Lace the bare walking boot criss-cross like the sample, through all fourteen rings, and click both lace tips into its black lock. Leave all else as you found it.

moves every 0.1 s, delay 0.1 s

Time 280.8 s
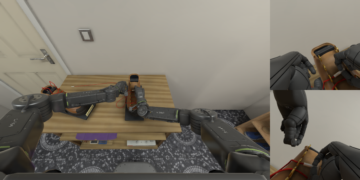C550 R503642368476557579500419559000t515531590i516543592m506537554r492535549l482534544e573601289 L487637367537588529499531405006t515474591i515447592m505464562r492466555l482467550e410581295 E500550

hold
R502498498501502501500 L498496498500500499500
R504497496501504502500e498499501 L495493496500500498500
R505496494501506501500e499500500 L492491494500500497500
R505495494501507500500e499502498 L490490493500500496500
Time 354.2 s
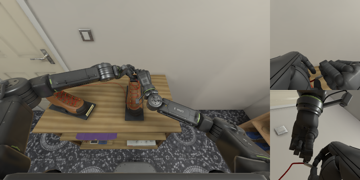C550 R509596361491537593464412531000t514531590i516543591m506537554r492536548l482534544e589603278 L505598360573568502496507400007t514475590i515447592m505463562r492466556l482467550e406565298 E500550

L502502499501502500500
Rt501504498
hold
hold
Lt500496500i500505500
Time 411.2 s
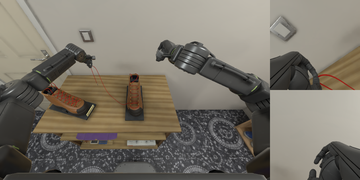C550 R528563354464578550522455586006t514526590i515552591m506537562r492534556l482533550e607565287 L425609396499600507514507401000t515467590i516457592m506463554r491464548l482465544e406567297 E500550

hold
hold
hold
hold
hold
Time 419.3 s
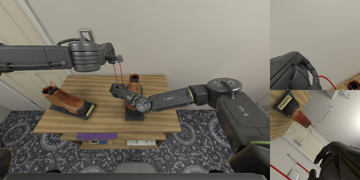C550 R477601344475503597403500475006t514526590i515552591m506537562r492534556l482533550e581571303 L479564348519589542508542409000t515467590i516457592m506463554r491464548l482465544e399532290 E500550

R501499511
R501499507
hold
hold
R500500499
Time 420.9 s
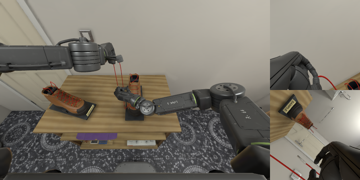C550 R483607342475503597403500475006t514526590i515552591m506537562r492534556l482533550e585574300 L479564348519589542508542409000t515467590i516457592m506463554r491464548l482465544e399532290 E500550

R503505501
R500502506
R498500507
R498500505
hold
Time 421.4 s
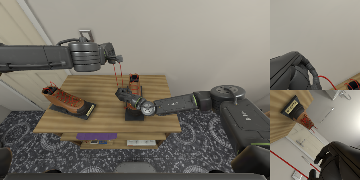C550 R484609343475503597403500475006t514526590i515552591m506537562r492534556l482533550e586576299 L479564348519589542508542409000t515467590i516457592m506463554r491464548l482465544e399532290 E500550

hold
hold
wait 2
R497494500
R494490501
R489485502
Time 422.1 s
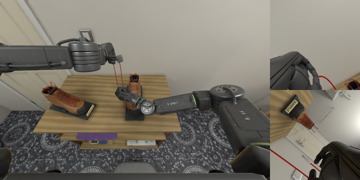C550 R483608344475503597403500475006t514526590i515552591m506537562r492534556l482533550e585576299 L479564348519589542508542409000t515467590i516457592m506463554r491464548l482465544e399532290 E500550

R487483502
R488484504e488487509
R489487506e489489508
R493492508
R495496509
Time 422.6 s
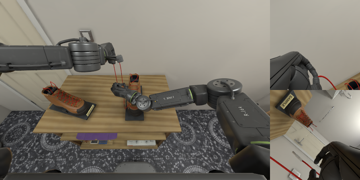C550 R478602347475503597403500475006t514526590i515552591m506537562r492534556l482533550e581571302 L479564348519589542508542409000t515467590i516457592m506463554r491464548l482465544e399532290 E500550

R498498508
R499499505
R500499502
hold
hold
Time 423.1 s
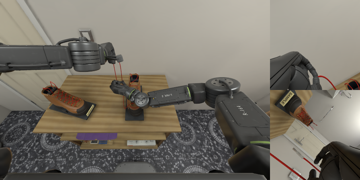C550 R477601350475503597403500475006t514526590i515552591m506537562r492534556l482533550e579571303 L479564348519589542508542409000t515467590i516457592m506463554r491464548l482465544e399532290 E500550

hold
hold
hold
R501500499 L501500498
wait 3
Rt500505500i500496500
hold
Ri500496500
Rt500503500i500495500
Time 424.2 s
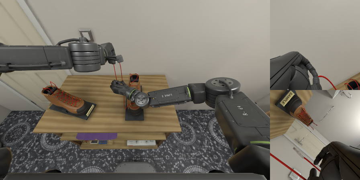C550 R477602350475503597403500475001t514529590i515550591m506537562r492534556l482533550e579571303 L479564348519589542508542409000t515467590i516457592m506463554r491464548l482465544e399532290 E500550

hold
Rt500503500i500495500
Rt500503500i500495500
Rt500504500i501495499
Rt500505499i501495498
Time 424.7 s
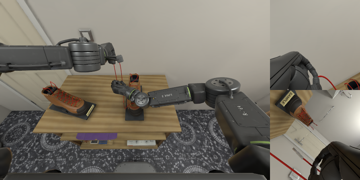C550 R477601350475503597403500475000t514532591i516544592m506537562r492534556l482533550e579571303 L479564348519589542508542409000t515467590i516457592m506463554r491464548l482465544e399532290 E500550

Rt500502499i500498499
Rt501504497i501495497r500500499
Rt501506496i502494496m500500497r500500497l501500498
hold
Ri500494496
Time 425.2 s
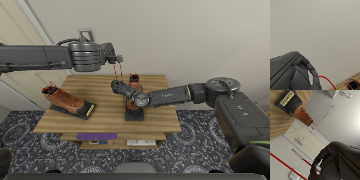C550 R477601350475503597403500475000t515532591i517544592m506537561r492534554l482533549e579571303 L479564348519589542508542409000t515467590i516457592m506463554r491464548l482465544e399532290 E500550

Rm500500497r500500498l500500498
Rr500500498
Rm500500497r500500498l500500498
Rm500500497r500500498l500501498
Lt501496498i501504498l500500501
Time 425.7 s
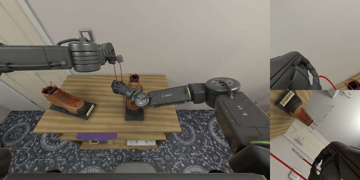C550 R477601350475503597403500475000t514532591i516544592m506537557r492534551l482533546e579571303 L479564348519589542508542409000t515467590i516457592m506463554r491464548l482465544e399532290 E500550

Rr499501498 Lt500500499i500498499m500500502r500500502l501501503
Rl500501499 Lt500505500i499492500m499500505r500502505l500501502
Lt500506500i498490500r500501503l500501504
Rr500501499 Lt500506501m500500505
Lm500500502r500500502l501501503
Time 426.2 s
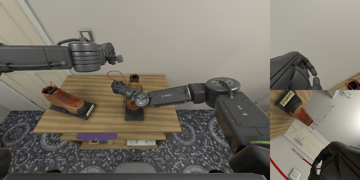C550 R477602350475503597403500475000t514532591i516544592m506537554r491535549l482535544e579571303 L479564348519589542508542409001t515471590i515451591m505463559r492466552l482466547e399532290 E500550

Li500499500m500500502
hold
Lr500500502l500500501
Lm500500501
hold
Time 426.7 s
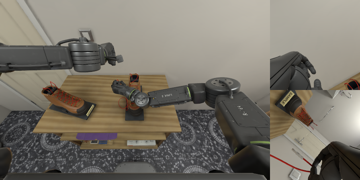C550 R477601350475503597403500475000t514532591i516544592m506537554r491535548l482535544e579571303 L479564348519589542508542409007t514474591i515447592m505463561r492466554l482467550e399532290 E500550

hold
L499498499
L495496500e498495496
L491495500e493494492
L487495500501502502500e490496489
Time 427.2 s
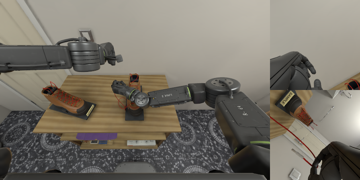C550 R477602350475503597403500475000t514532591i516544592m506537554r491535548l482535544e579571303 L479564348519589542508542409007t515474591i515447592m505463562r492466556l482467550e398532290 E500550

R501499498498501500500 L486497499503504504500
R500499498494502499500 L485501497505507507500
R500499499488503498500 L486506495507510509500
R500498500484503498500 L487510494508512512500
R500498499481504498500 L487513492510514513500
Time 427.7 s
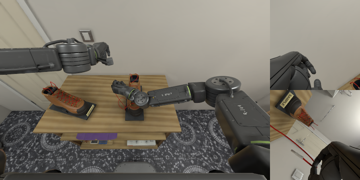C550 R477602350477510597403499477000t514532591i516544592m506537554r491535548l482535544e579569304 L472564348516587546498547412007t515474591i515447592m505463562r492466556l482467550e392533284 E500550

R500498499480505497500 L488515492510514514500
R500498499479505497500e488466508 L488516491510515514500
R500499500478505497500 L488515492510515514500
R500499501478505497500 L488515492510515514500
R500499501478505497500 L488515492511515514500e486511478
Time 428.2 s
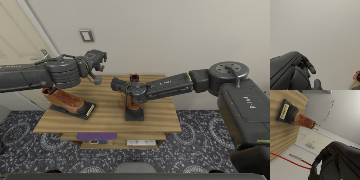C550 R477602350484540590401497484000t514532591i516544592m506537554r491535548l482535544e576556307 L466570346509582556469556423007t515474591i515447592m505463562r492466556l482467550e384539276 E500550

R501499501479505497500 L488516491511514514500
R501499500479505497500 L488516492510514514500
R501499501478506497500 L488516492510515514500
R500499501478506497500 L488515492510515514500
R500499501478505497500e476465497 L487515492510515514500
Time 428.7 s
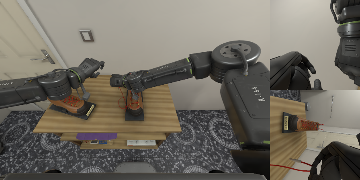C550 R477604350493568573400497493000t514532591i516544592m506537554r491535548l482535544e569541308 L460577343506573568441557443007t515474591i515447592m505463562r492466556l482467550e378545265 E500550

R501499501478505497500e473465495 L487515492510514514500
R501500500479505497500e468463492 L490516492510513514500
R502499502480506497500e466467491 L495517493510511514500
R500498503481506498500 L499518494510509514500
R500498503481506498500 L504521495510505516500
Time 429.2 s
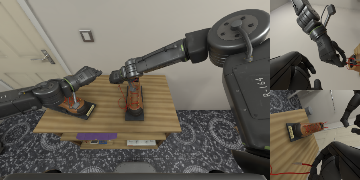C550 R477605350502588547400501501000t515532591i516544592m506537554r491535548l482535544e558525306 L455584341507563578419549467007t515474591i515447592m505463562r492466556l482467550e375550256 E500550

R500500500479505498500 L510523496512503517500
R502502500478504498500 L515525497513501518500
R502502501478504498500 L517526497513501518500
R501502501478505497500e489526506 L517526495513500518500
R500501500478505497500 L516527495513500518500
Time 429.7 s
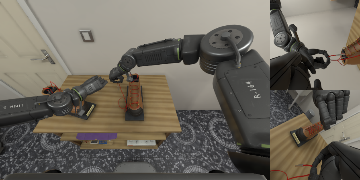C550 R477605351507598517401506508000t515532591i516544592m506537554r491535548l482535544e558535308 L458595340497548588407531479007t515474591i515447592m505463562r492466556l482467550e377553263 E500550

R500501500479505497500 L516527495514500518500
R500501501479505497500 L516527497513500518500
R501502502481505498500 L518525499512499517500
R501502501484504498500 L520521501510499514500
R502501500489503499500 L522516504508500510500
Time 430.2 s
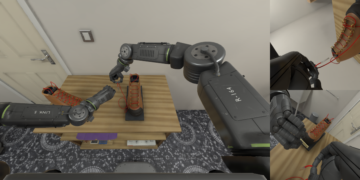C550 R477606351512598483402514513000t515532591i516544592m506537554r491535548l482535544e550545310 L465606339486526596402509483007t515474591i515447592m505463562r492466556l482467550e385560277 E500550

R502500499493502499500 L524511507505500507500
L524506510
L522503510
R501499498 L516501508
R501499498500500500500 L511500504
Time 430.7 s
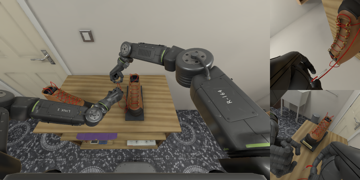C550 R477607351512595472402516514000t515532591i516544592m506537554r491535548l482535544e546548310 L475611343483517597401500483007t515474591i515447592m505463562r492466556l482467550e395565288 E500550

hold
L503499500
Le502497503
hold
hold
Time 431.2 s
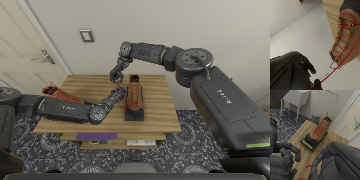C550 R477607351512595472402517514000t515532591i516544592m506537554r491535548l482535544e546548310 L477611344483517597401500483007t515474591i515447592m505463562r492466556l482467550e397566290 E500550

hold
hold
L500500501500500499500
L500500504499500499500
L500500506498500498500
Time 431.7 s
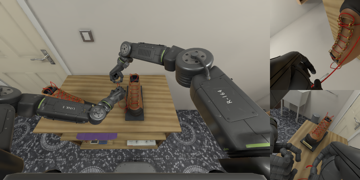C550 R477606351512595472402517514000t515532591i516544592m506537554r491535548l482535544e546548310 L477611344484517597401500483007t515474591i515447592m505463562r492466556l482467550e397565290 E500550

L500500508497500498500
L500500509497500498500
L500500509498500498500
L501500507498500498500
L501500504
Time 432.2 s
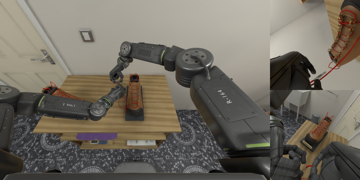C550 R477606351512595472402517514000t515532591i516544592m506537554r491535548l482535544e546548310 L477612348484522596401502483007t515474591i515447592m505463562r492466556l482467550e397564290 E500550

L501499502
hold
hold
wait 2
L501498499
L501497499499500501500
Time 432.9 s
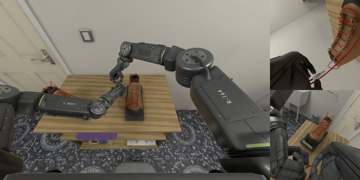C550 R477606351512595472402517514000t515532591i516544592m506537554r491535548l482535544e546548310 L477612350484523596401503483007t515474591i515447592m505463562r492466556l482467550e397564290 E500550

hold
hold
hold
Lt500497500i500503500
Lt500495500i500505500
hold
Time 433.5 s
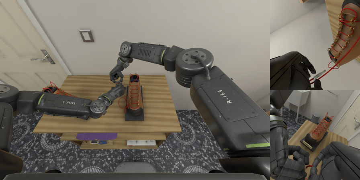C550 R477606351512595472402517514000t515532591i516544592m506537554r491535548l482535544e546548310 L477612350484524596401502483006t515474591i515448592m505463562r492466556l482467550e397563290 E500550

Li501505500
L502499499t500497500i501505500
Li501505500
Lt500501499i500501499
Lt500498497i500503497m500500499r500500499l500500499
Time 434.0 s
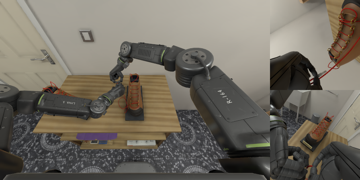C550 R477606351512595472402517514000t515532591i516544592m506537554r491535548l482535544e546548310 L477611350484524596401502483000t514469591i516454593m505463562r492466556l482467550e397563291 E500550

Lt501496497m500500497r500500497l501500498
Li501504499
Lm500500497l501500498
Lm500500497r500500498l500500498
Lt500496499i500504498r500500498l500500498
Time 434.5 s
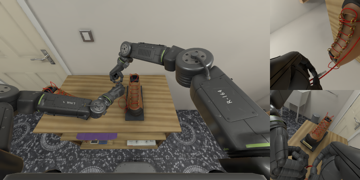C550 R477606351512595472402517514000t515532591i516544592m506537554r491535548l482535544e546548310 L477611350484524596401502483000t515469590i516455592m505463559r492466553l483467548e397563291 E500550

Lm500500497r500500498l500500498
hold
Rt500503498i500498498m500500502r500500501l500500501 Lm500500498r500500498l500499498
Rt500498499i499504499r500498503l500500503
Rt500494499i499509499m499500505r500500504l500499503
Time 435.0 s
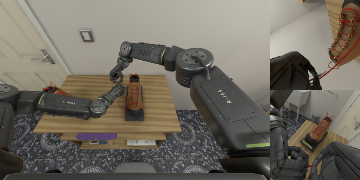C550 R477606351512595472402517514000t514532591i516544592m506537555r491535548l482535544e546548310 L477611350484524596401502483000t514469590i516455592m505463555r492466550l482467545e397563291 E500550

Rt500493500i499509500r500499503
Rm500500502l500500502 Lt501495498r500499499l500499499
Rt500498500i500502500m500500502r500500502l500500501
Rm500500502r500500502l500500501
Rm500500503l500500501
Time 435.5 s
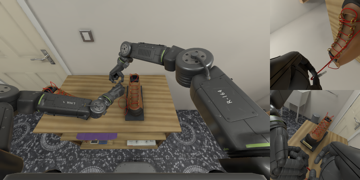C550 R477606351512595472402517514006t514526591i515553591m505537559r492534553l481534548e546548310 L477611350484524596401502483000t514468590i516455592m505463555r492465548l482466544e397563291 E500550

Rr500500502
hold
Rl501499502
hold
Rl501499500
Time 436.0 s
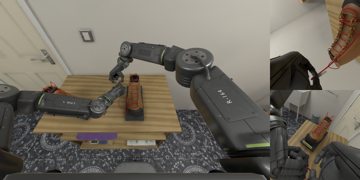C550 R477606351512595472402517514006t514526590i515553591m505537562r492534555l482534549e546548310 L477611350484524596401502483000t514468590i516455592m505463555r492465548l482465544e397563291 E500550

Rl500499500
hold
hold
R504496500 L501500499498498497500
R507493502l500501500 L501501499495495494500
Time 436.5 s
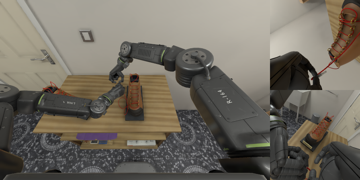C550 R477606351512595472402517514006t514526590i515553591m505537562r492534555l482532550e546548310 L477611350484524596401503483000t514468590i516455592m505463555r492465548l482465544e397563291 E500550

R513492503501502500500 L501503499491492490500
R518494503503504499500 L502504499489491488500e505502504
R524499502505506499500 L502504499488490486500e505502504
R529505500507509498500 L502504500488489485500
R534512498509512498500 L501505500487488485500
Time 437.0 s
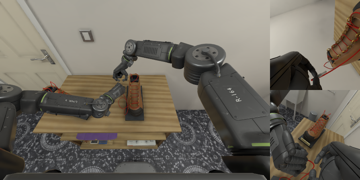C550 R484605353512596475403517519006t514526590i515553591m505537562r492534555l482533550e552545310 L477614350478541589406515469000t514468590i516455592m505463555r492465548l482465544e398564291 E500550

R537516496511513498500 L501505500487488485500
R538519495511514498500e538481492 L501505499487488485500
R537520495511515498500 L501505500488488485500
R533520495510516499500e523482492 L501505500488488485500
R527519495509517501500e519488493 L500505500487489485500t501496498i501505497r500499500
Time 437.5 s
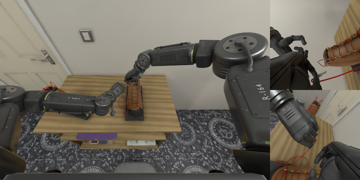C550 R500613352511599489411515543006t514526590i515553591m505537562r492534555l482533550e569538307 L477617350475563573419528448000t514468590i516455592m505463555r492465548l482465544e399567292 E500550

R519517495508517504500e513492495 L500505500487489485500
R512516496507517506500e506494497 L499505500487489485500
R506515495506516508500e506502499 L499505501487488485500
R501514495504516509500e513517500 L499505501487488485500
R499513494504516510500e522531499 L500506501488488485500
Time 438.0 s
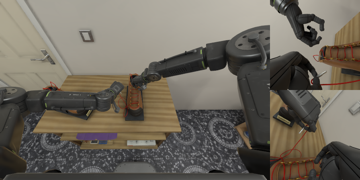C550 R506621351503600498424503565006t514526590i515553591m505537562r492534555l482533550e575533305 L476621350481582554437532429000t515468590i516455592m505463555r492464548l482465544e400568292 E500550

R499512496504517510500 L500507500488488485500
R499512497505517511500 L501510500487488485500
R498513497505518511500 L501513500487489485500
R498513496505517511500 L502518500487489485500
R498513496505517510500 L502522500487489485500e504510500
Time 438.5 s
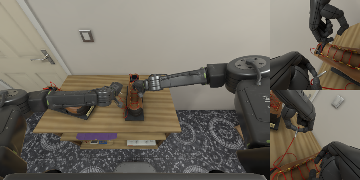C550 R504627350487599506445488582006t514526590i515553591m505537562r492534555l482533550e585550303 L477626350493594533459528413000t515468590i516455592m505463555r492464548l482465544e400571292 E500550

R498513496505517510500 L502524500487488485500e505511500
R498513497505517510500 L503525500488488485500e505511500
R498513496505517511500 L504525500488488485500
R498514496505517511500 L504526499488488485500
R498514496505516510500 L503526499487489485500
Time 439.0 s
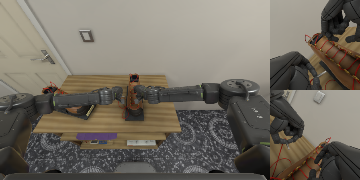C550 R503633349475595518471475592006t514526590i515553591m505537562r492534555l482533550e589569299 L479637350512598514481516403000t515468590i516455592m505463555r492464548l482465544e402576291 E500550

R497514496505515509500 L503526499487489485500
R496515497504513508500e491527493 L503526500488489485500
R495517498503511507500e489523495 L504525500489489485500
R494518500502507505500 L507523500490491488500
R494518500502505503500 L509519500492493491500
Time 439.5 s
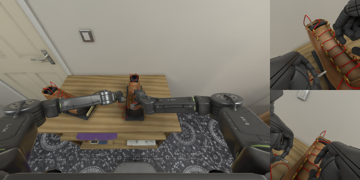C550 R501640349468590529494467594006t514526590i515553591m505537562r492534555l482533550e587583295 L481649350533594499500499400000t515468590i516455592m505463555r492464548l482465544e404583290 E500550

R495517501 L512515500495495494500
R495515501 L513510500
R496512500 L511506499
R497508500 L508503499
hold
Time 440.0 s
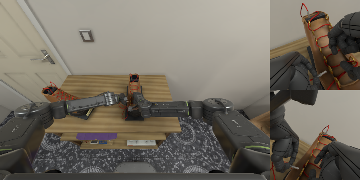C550 R499647349467589532498466594006t514526590i515553591m505537562r492534555l482533550e582589294 L486655350540592495506492400000t515468590i516455592m505463555r492464548l482465544e409587290 E500550

L502500499
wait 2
R500501499500500499500 L502499499
R499503500 L504498499
R498505500500501498500 L507498500
R497506500500501498500 L509497500
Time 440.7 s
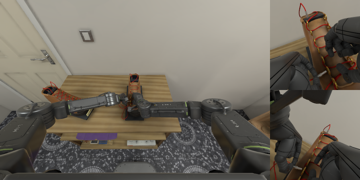C550 R498648350468589532498466594006t514526590i515553591m505537562r492534555l482533550e581590294 L487655350540592495506492400000t515468590i516455592m505463555r492464548l482465544e410588291 E500550

R497507500500501497500 L510497500
R497507500 L510497499e508498506
R498507500500501497500 L509497499
R498507500 L506497499
R498505500500501498500 L503498499
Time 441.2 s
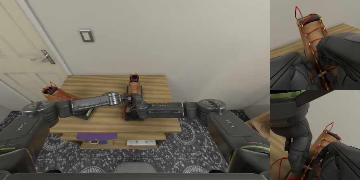C550 R497651350472590532498466594006t514526590i515553591m505537562r492534555l482533550e578592294 L492654350540592495505492400000t515468590i516455592m505463555r492464548l482465544e413588292 E500550

R499503500
hold
R500500499
hold
hold
Rt500504500i500496500
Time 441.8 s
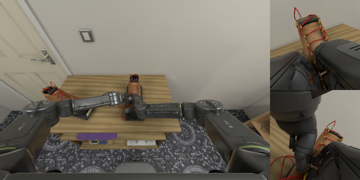C550 R497653351474591532498466594006t514526590i515553591m505537562r492534555l482533550e576593294 L492654350540592495506492400000t515468590i516455592m505463555r492464548l482465544e413588293 E500550

hold
Ri500496500
Rt500502500i500495500
Rt500502500
Rt500503500i500495500
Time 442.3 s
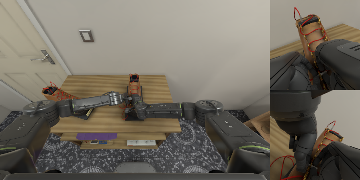C550 R497653351474591532498466594000t514530590i515548592m505537562r492534555l482533550e576593294 L492654350540592495506492400000t515468590i516455592m505463555r492464548l482465544e413588293 E500550

Rt500503500i501495500 Lt501497499
Rt500501500i501495499
Rt500502499i500498499
Rt501505497i501495497m500500497r500500498l501500498 Lt500495498i501504498
hold
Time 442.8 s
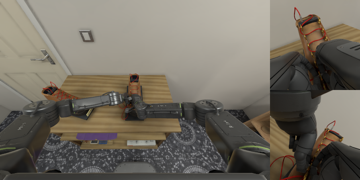C550 R497653351474591532498466594000t514531591i516544592m505537562r492534555l482533550e576593294 L492654350540592495506492400000t515469591i516456592m505463555r492464548l482465544e413588293 E500550

Rr500500497
Rm500500497l500500498
Ri500496498r500500498
Rt500503498i500497498m500500497r500500498l500500498
Rl500501498
